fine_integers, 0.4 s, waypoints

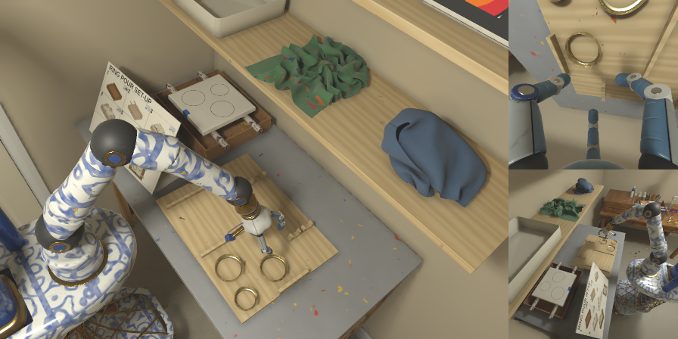R 529 -271 143, 32 -23 -92, 58 82 -1, 76, tips 0 -46 146, 40 23 146, -39 23 146. Base. Camera 67 -652 1185, 44 45 -78, 78 -63 8
52906,-27086,14333,8299,26214,-1794,7552,0,-4634,14617,3951,2268,14628,-3929,2271,14650,0,0,0

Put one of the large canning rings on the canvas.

52374,-26770,14141,8271,26486,-1608,7576,0,-4631,14613,3972,2276,14631,-4018,2351,14635,10,1,0
